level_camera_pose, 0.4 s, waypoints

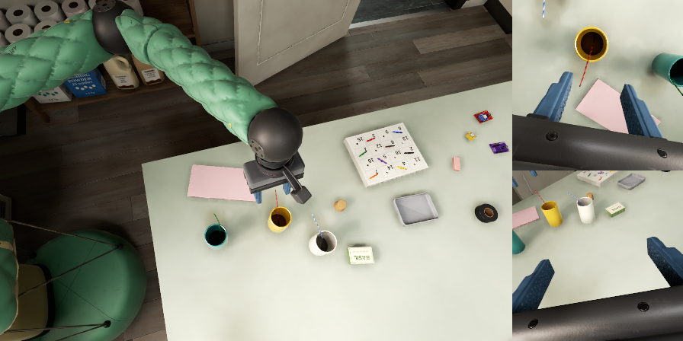R 93 564 -214, 41 44 80, 91 -10 -41, 110. L 68 612 194, 8 98 -16, -95 2 -32, 57. Camera 778, 5 93 37, 100 -5 0
R523641197541544580591490459110 L517653298508598484405502468057

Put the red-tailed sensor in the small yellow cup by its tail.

R523641196541544580591490459110 L502642303520589460409502459105
